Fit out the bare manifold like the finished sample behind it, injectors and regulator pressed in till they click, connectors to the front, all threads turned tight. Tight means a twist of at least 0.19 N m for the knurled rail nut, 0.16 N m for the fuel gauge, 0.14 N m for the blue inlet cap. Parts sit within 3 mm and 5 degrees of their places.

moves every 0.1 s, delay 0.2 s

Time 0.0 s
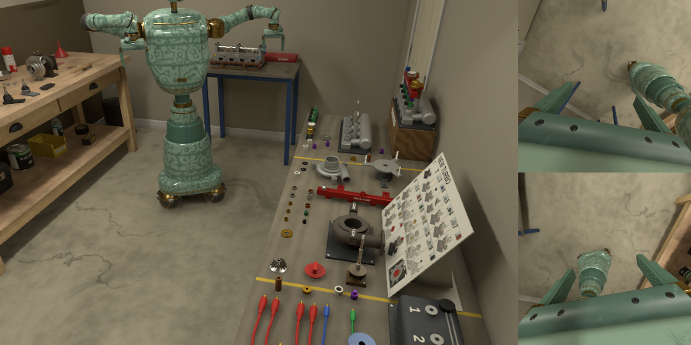C531 R342640757500600499403500475110e279594792 L522650880500600500403500476110e486602943

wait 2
B501499501
B503499502
B504499503
B505498504
B506497504
B508496505
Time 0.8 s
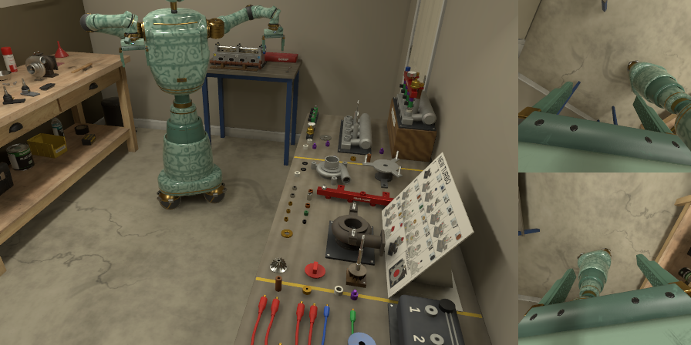C531 R343640755500600499403500474110e279594790 L522650880500600499403500475110e485602942

B509496506
B510496508
L500500500 B512495508
B513494509
B514494510
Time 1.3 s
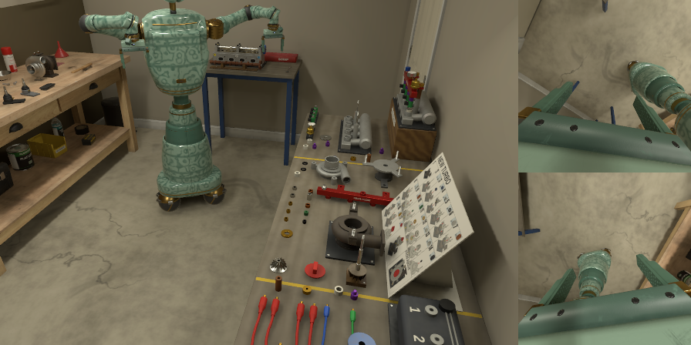C531 R345640749500600499404500472110e281594782 L521650878500600499404500473110e483602940

B515494511
B516493511
B517493512
B519492513
B520492514
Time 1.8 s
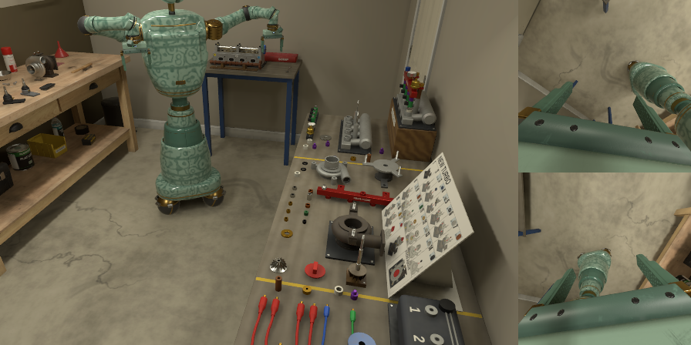C531 R350641739500600499405500468110e284594769 L520650875500600499405500469110e479602935

B521491515
B522491515
B523491516
B524490517
B525489518
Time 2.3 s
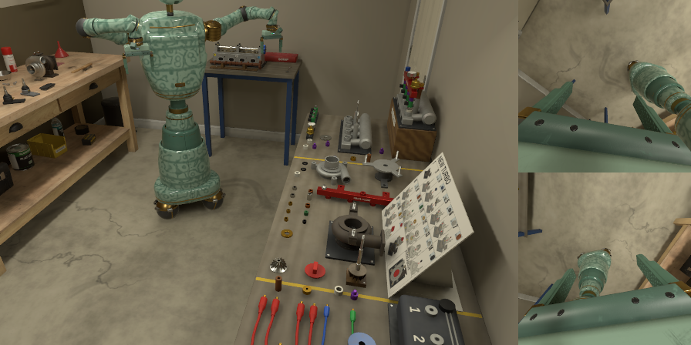C531 R356641725500600499407500463110e289594752 L519650871500600499407500463110e475602929

B526489518
B526489518
B527489519
B528488520
B529488521
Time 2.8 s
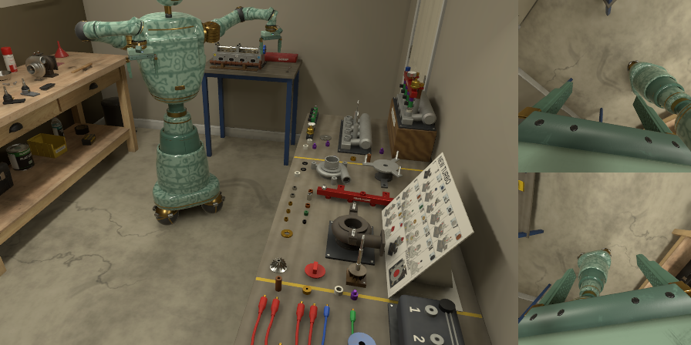C531 R366641709500600500410500456110e297594731 L517650866500600499410500457110e469602920

B530488521
B531488521
B532487522
B532487522
B533486523
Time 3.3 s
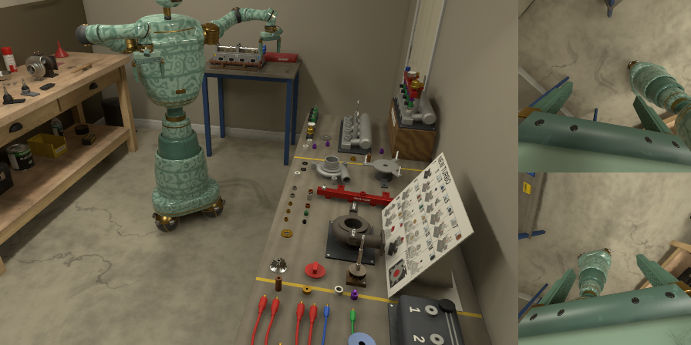C531 R378641692500600500414500449110e307594708 L517650860500600499413500450110e464602910

B533486523
B534486524
B534486524
B534486524
B535486524
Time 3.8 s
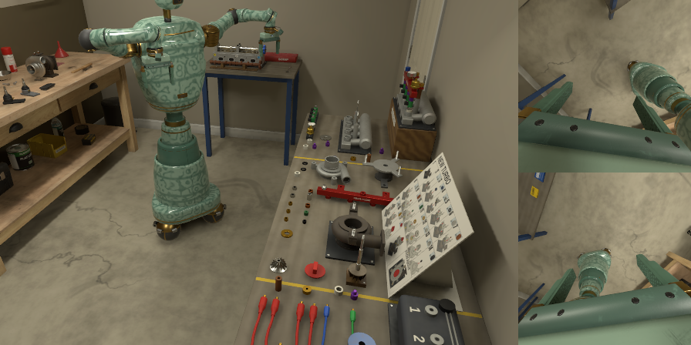C531 R393641673501600500419500442110e321594683 L516650853500600499418500442110e459602899

B536486525
B536485525
B535485525
B536485525
R499499501 B536486525
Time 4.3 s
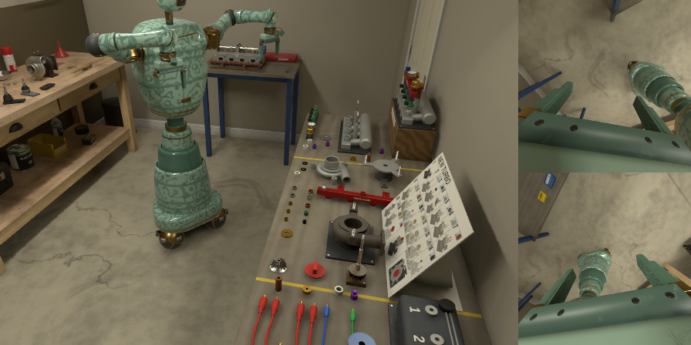C531 R411641655501600500425500434110e338594658 L516650846500600499424500435110e455602886

B536486526
B536485526
B537485525
B537485525
B537485526
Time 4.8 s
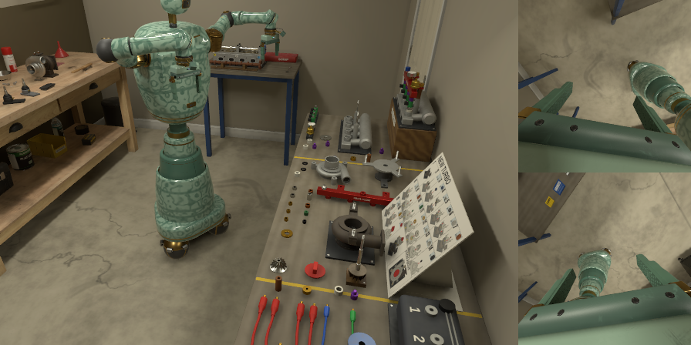C531 R430640639501600500431500427110e358594635 L517650839500600499431500428110e452602873

B536485526
B536485525
B536485525
B535486525
B535486525
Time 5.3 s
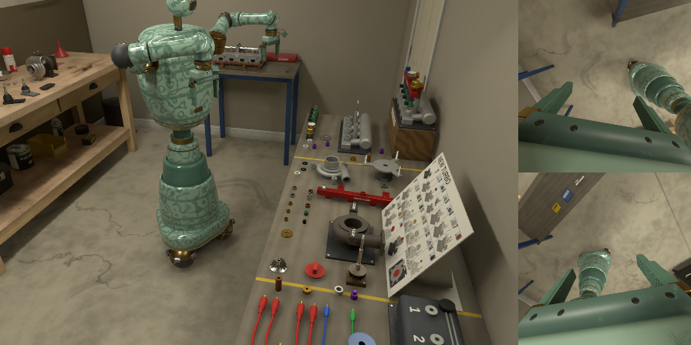C531 R451640625501600500439500421110e380594613 L518650832500600499438500421110e450602859

B535486524
B534486524
B534486524
B534486523
B533486523
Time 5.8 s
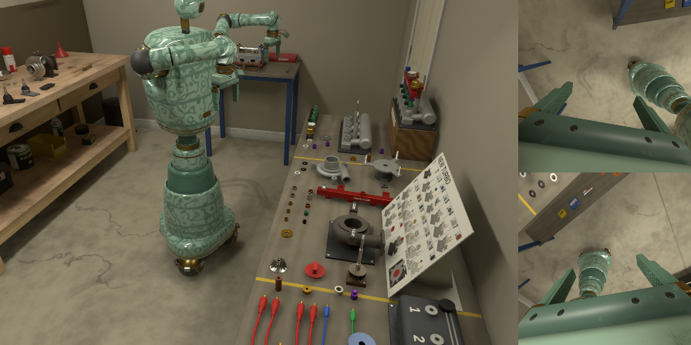C531 R473640613501600500446500416110e403594595 L520650826500600500446500416110e450602847

B532487523
B532487522
B531487522
B530488521
B530488521
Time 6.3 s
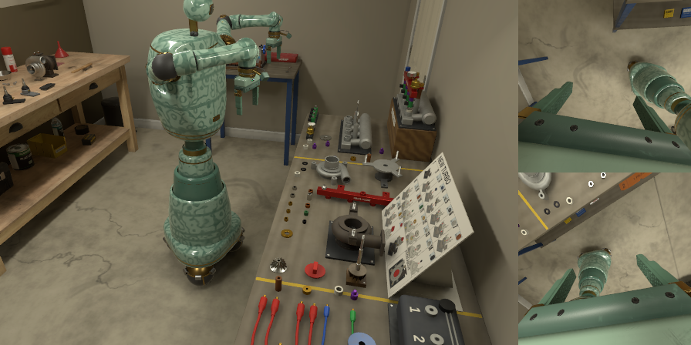C531 R494640604501600500454500411110e426594580 L522650820500600500453500412110e451602835

B529488520
B528488520
B527489519
B527489519
B526489518
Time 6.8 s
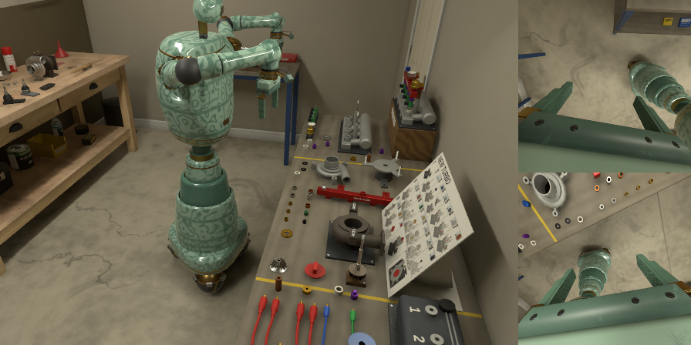C531 R513640597501600500461500408110e447594568 L525650814500600500460500408110e453602824

B524490517
B523490516
B523490516
B522491515
B520492514
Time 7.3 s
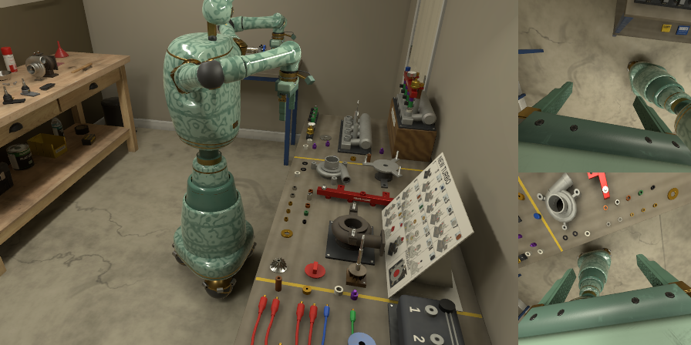C531 R530640592501600500467500406110e466594559 L527650810500600500466500406110e455602815

B519492514
B518492513
B517493512
B516494511
B515494510
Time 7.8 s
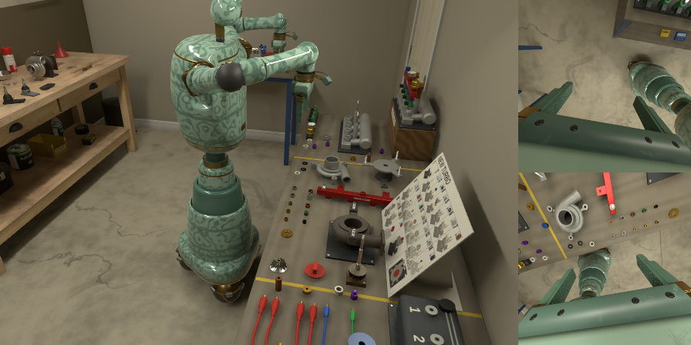C531 R543640590501600500472500404110e480594553 L529650807500600500471500404110e457602808

B514494509
B512494509
B511495508
B510496507
B509497506
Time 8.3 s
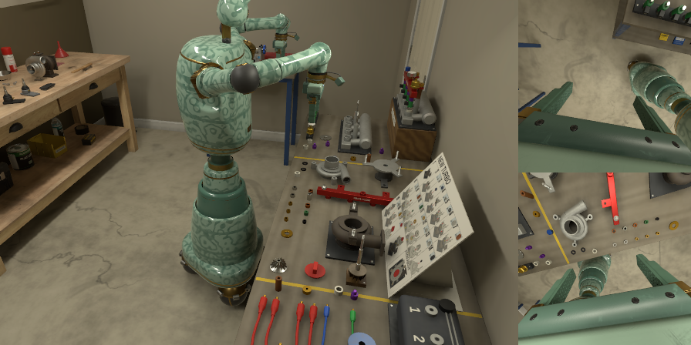C531 R552641588501600500475500403110e491594550 L531650805500600500474500403110e458602803

B507497505
B506497504
B505498504
B504499503
hold
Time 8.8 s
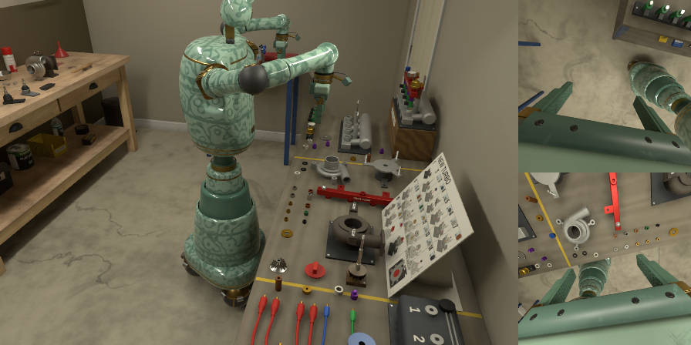C531 R557640587501600500477500403110e497594548 L532650804500600500476500403110e459602801

B501499500
hold
hold
hold
hold
